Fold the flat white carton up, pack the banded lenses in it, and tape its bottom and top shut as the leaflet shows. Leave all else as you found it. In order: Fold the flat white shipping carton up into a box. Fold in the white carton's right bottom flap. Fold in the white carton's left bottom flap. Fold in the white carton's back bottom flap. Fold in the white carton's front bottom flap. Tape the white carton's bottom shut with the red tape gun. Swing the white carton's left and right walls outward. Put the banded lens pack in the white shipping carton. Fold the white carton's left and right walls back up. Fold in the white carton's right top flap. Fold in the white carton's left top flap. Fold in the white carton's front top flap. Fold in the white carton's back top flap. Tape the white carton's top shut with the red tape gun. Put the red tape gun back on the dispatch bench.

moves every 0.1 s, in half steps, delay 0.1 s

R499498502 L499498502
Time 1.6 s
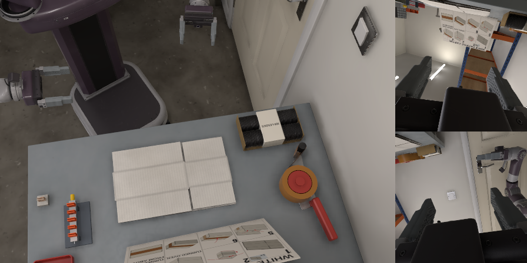C565 R407757410596517521479498598094e346680386 L503768458496511401600502496094e521695519

B503501498
B510503493
B521505486
B532508478
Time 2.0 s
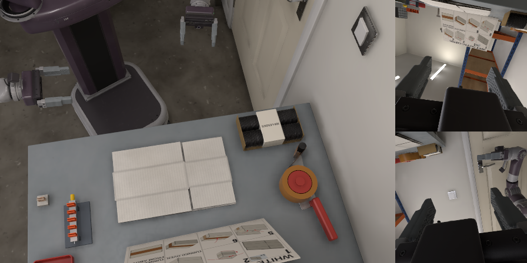C565 R407757409597516519481498598094e347680386 L504768456495511401600501495094e523695517

B541511471
B550512466
R502500499 B557513461
B563515457
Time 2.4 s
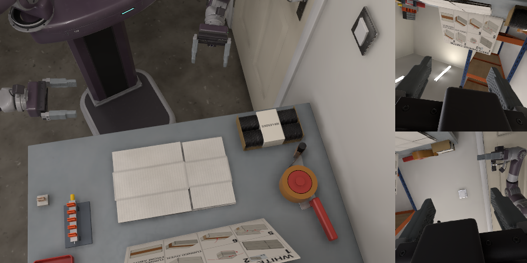C565 R413757396598517511489498599094e350680379 L514768434486511402599502486094e536695496

B566516455
B568516453
B568516452
B566515454
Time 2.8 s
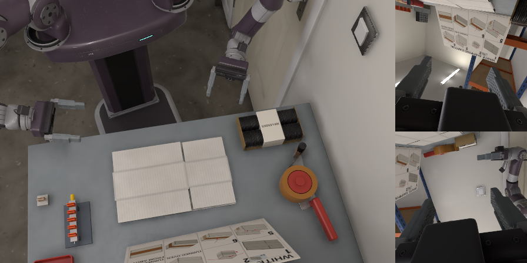C565 R420757375599517498503498600094e355680368 L525768400473511404596502473094e555695460

B564515457
B558514460
B551512465
B542510471
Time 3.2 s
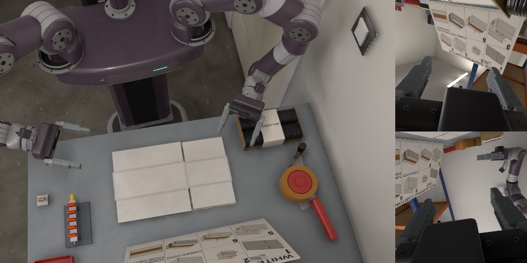C565 R424757355598517486515498599094e359680356 L531768367461511408592502461094e568695422

B533508477
B523506484
B512503492
hold
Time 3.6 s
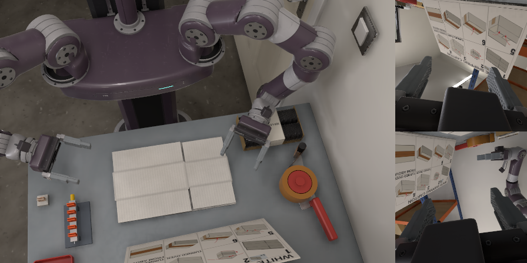C565 R425757346597517480521498598094e360680349 L532768351456511411590502456094e574695401

hold
hold
hold
hold
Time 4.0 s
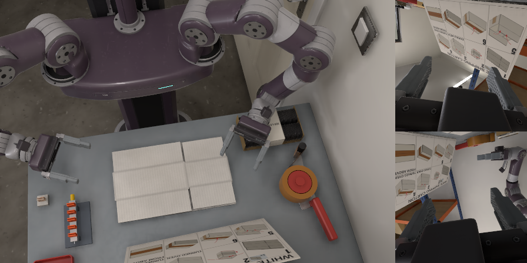C565 R425757346597517480521498598094e360680349 L532768352456511411590501456094e574695399

hold
hold
hold
L506498496501502486500
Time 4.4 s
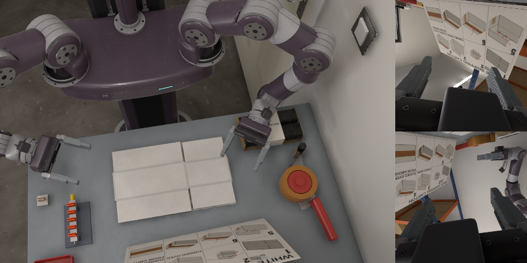C565 R425757346597517480521498598094e360680349 L532768351456511411590502456094e574695399

L513498489504502470497
L521498483507504451500
L525498476510506439496
L530498474510506433500
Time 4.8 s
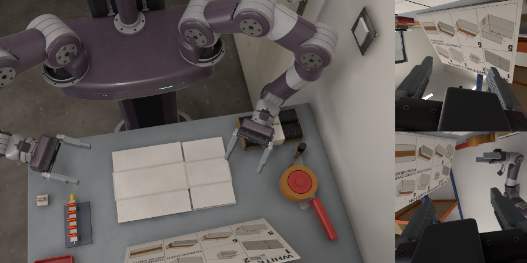C565 R425757346597517480521498598094e360680349 L536768348459525412586480454089e572688397

L532496474510506433500
L535496476512508433500
L534494474514510433496
L536494474518514433500
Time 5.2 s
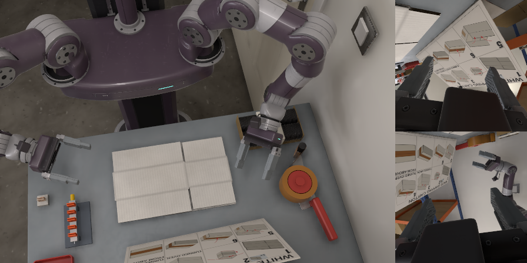C565 R425757346597517480521498598094e360680349 L542768343472549417565447446085e565673391

L538494472520516435500
L540492471522516436500
L542490471524518436495
L542490471526520440500
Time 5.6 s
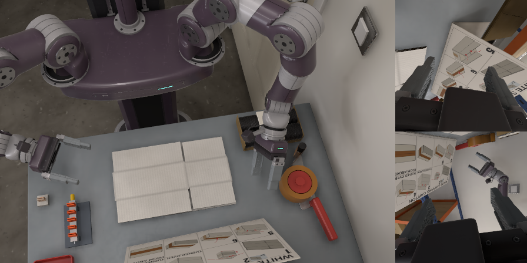C565 R425757346597517480521498598094e360680349 L550767336491569428528433432079e553660385

L544488471528522442497
L548488469533524444500
L550486467537526446497
L550486467539528451500
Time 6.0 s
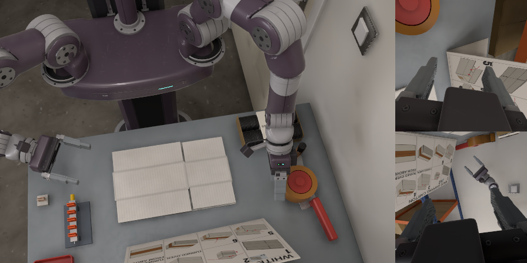C565 R425757346597517480521498598094e360680349 L560765330511582444489445417074e541652381

L548486469539528457500
L552492473540534465500
L557500482542540473497
L572516497545546481500
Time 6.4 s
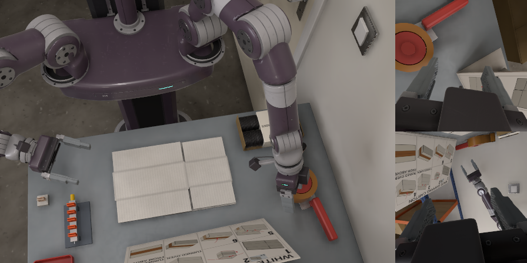C565 R425757346597517480521498598094e360680349 L569763323524590464456477413071e534654379

L579532513543550489500
L580544523538556498500
L576544525530560504500
L568546522523558513500
